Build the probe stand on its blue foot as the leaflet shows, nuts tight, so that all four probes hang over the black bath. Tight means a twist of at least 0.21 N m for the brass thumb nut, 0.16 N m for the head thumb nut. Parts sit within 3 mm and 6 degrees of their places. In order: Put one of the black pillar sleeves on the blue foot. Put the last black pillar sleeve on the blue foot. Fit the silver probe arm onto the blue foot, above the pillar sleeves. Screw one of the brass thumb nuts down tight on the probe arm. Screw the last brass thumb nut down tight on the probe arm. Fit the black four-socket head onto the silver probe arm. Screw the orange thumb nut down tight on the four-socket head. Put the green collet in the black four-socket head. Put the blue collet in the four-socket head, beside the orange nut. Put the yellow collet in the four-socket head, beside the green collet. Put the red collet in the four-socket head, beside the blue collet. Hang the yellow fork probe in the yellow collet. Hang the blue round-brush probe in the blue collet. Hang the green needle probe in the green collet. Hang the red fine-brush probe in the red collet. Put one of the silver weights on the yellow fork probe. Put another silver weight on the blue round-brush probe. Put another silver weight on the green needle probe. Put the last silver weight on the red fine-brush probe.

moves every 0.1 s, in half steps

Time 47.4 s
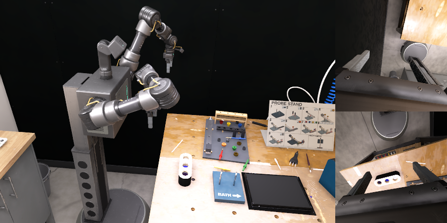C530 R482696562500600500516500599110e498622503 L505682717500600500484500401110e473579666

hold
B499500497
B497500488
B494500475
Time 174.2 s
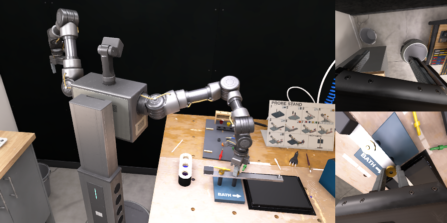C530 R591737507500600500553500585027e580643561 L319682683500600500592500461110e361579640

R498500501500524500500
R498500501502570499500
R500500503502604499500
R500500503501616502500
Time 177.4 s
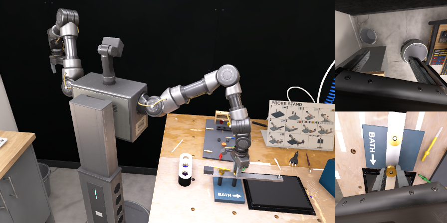C530 R591737507500600500477500597027e570617539 L319682684500600500592500461110e361579640

R500498500500500500511
hold
hold
hold
hold
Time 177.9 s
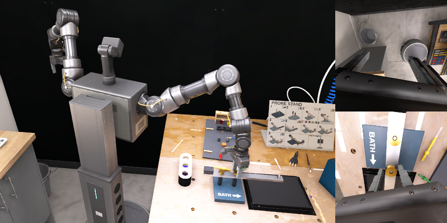C530 R591737507500600500477500597038e570617539 L319682684500600500592500461110e361579640

R500500500500474500500
R500500500500430500500
R500500500500398500500
R500500500500386500500
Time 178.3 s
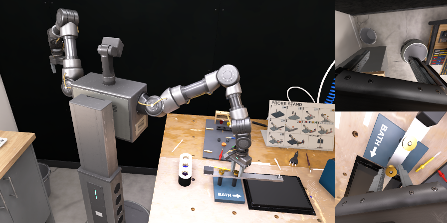C530 R591737507500600500431500572038e572618542 L319682684500600500592500461110e361579640

R500500500500382500500
R500500500500382500500
R500500500500384500500
R500500500500386500500
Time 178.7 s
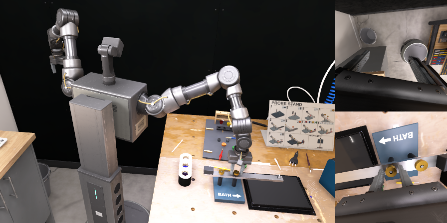C530 R591737507500600500400500506038e574622547 L319682684500600500592500461110e361579640

R501500502502386499500
R501500502502384499500e506514513
R500500500500382500500
R500500500500382500500
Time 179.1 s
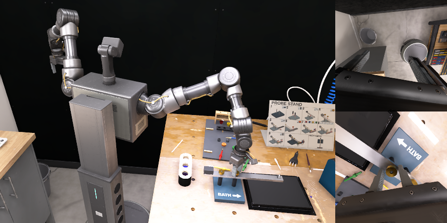C530 R591737507500600500429500430038e575626551 L319682684500600500592500461110e361579640

R500500500500384500500
R500500500502384499500
R500500500502384499500
R500500500499384498500
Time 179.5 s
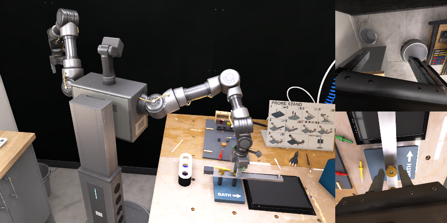C530 R591737507500600500516500401038e577631555 L319682684500600500592500461110e361579640

R498500501499386498500e503514513
R498500501500384500500
R498498501500384500500
R500500500500384500500
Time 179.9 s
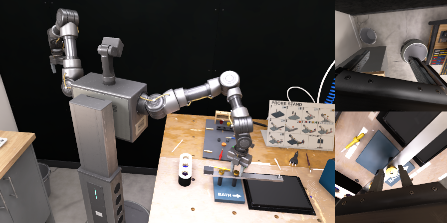C530 R591737507500600500584500446038e578634558 L319682684500600500592500461110e361579640

R500500500500384500500
R500500500500382500500
R500500500500384500500
R499500498500384500500
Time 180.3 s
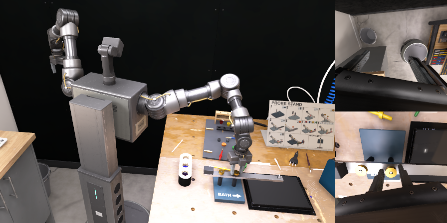C530 R591737507501600500598500517038e579640560 L319682684500600500592500461110e361579640

R497500500500384500500
R499500498500382500500e503514500
R500500500501408502486
R500500500501454502500
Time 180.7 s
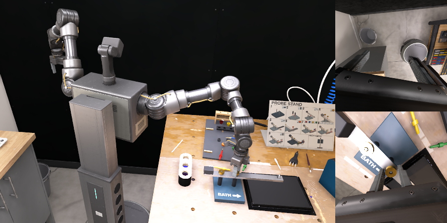C530 R591737507500600500554500584028e580643561 L319682684500600500592500461110e361579640

hold
hold
R500500500500526500500
R500500500500570500500
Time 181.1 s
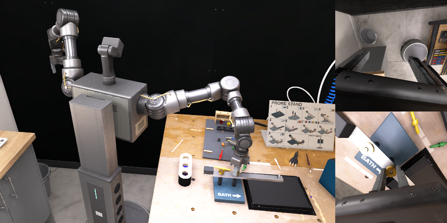C530 R591737507500600500563500577027e580643561 L319682684500600500592500461110e361579640

R501500502500604500500
R501500502500614500500
R501500502500616500500
R501500502500618500500
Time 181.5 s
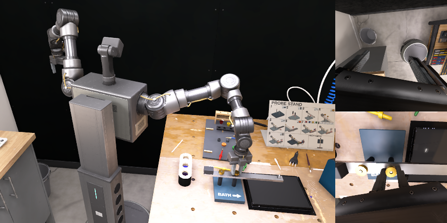C530 R591737507500600500599500516027e579639560 L319682683500600500592500461110e361579640

R501500502500616500500
R500500500500616500500
R500500500500616500500e494474487
R500500500500618500500
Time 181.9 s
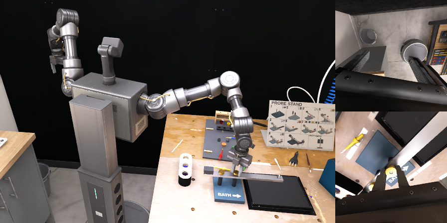C530 R591737507500600500570500429027e578635558 L319682684500600500592500461110e361579640

R500500500500616500500
R500500500500616500500
R500500500500614500500
R500500500500614500500
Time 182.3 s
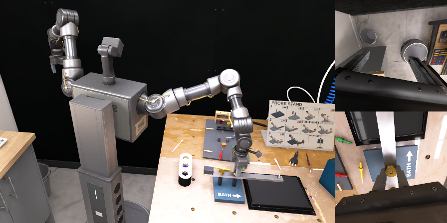C530 R591737507500600500494500400027e577631555 L319682684500600500592500461110e361579640

R500500500500616500500e492476478
R500500500500618500500
R500500500500618500500
R500500500500616500500
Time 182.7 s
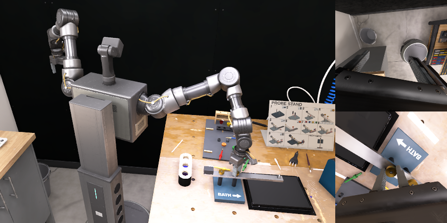C530 R591738507500600500421500439027e575626551 L319682683500600500592500461110e361579640

R500500500500614500500
R498500501502616499500
R498500501502618499500
R498500501501618502500
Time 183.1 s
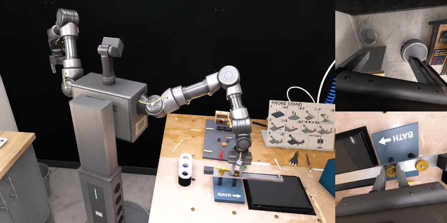C530 R591738507500600500402500519027e574622547 L319682684500600500592500461110e361579640

R500500500501616502500e491480474
R500500500501614502500
R500500500500616500500
R500500500500616500500
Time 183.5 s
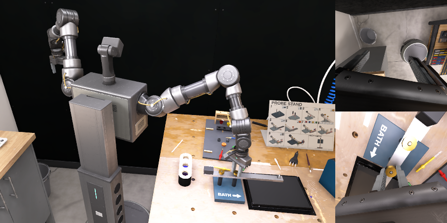C530 R591738507500600500449500586027e572619542 L319682684500600500592500461110e361579640

R501500502500590500500
R501500502502546499500
hold
R500500500
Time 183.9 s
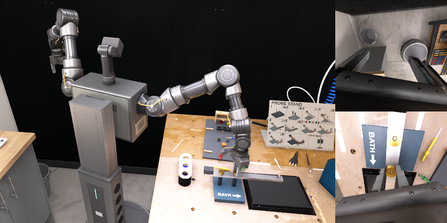C530 R591738507501600500477500597027e571617540 L319682684500600500592500461110e361579640

hold
R500500500500500500515
R500500500500500500511
hold
hold
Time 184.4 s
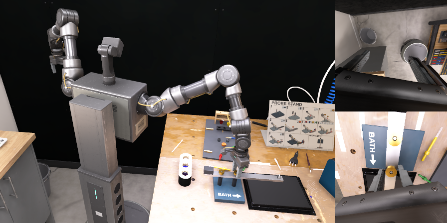C530 R591738507501600500477500597038e571617540 L319682684500600500592500461110e361579640

R500500500500474500500
R500500500500430500500
R500500500500396500500
R500500500500386500500e507512518
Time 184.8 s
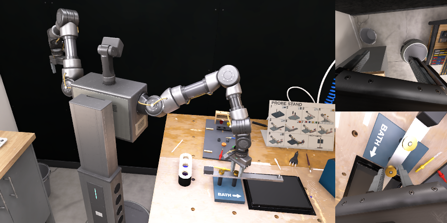C530 R591738507500600501431500572038e572619542 L319682684500600500592500461110e361579640

R502500499500384500500
R502498499500384500500
R500498500500384500500
R500500500499384498500
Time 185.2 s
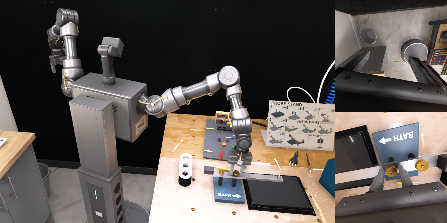C530 R591738507500600501400500495038e574622547 L319682684500600500592500461110e361579640

R501500502499384498500
R501500502500384500500
R500500500500386500500e506516513
R497500500500384500500
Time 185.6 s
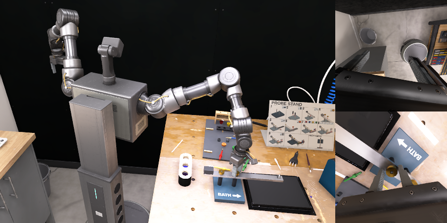C530 R591738507500600500437500422038e575626551 L319682684500600500592500461110e361579640

R498500501500384500500
R500500500500384500500
R501500502502386499500
R500500500502384499500
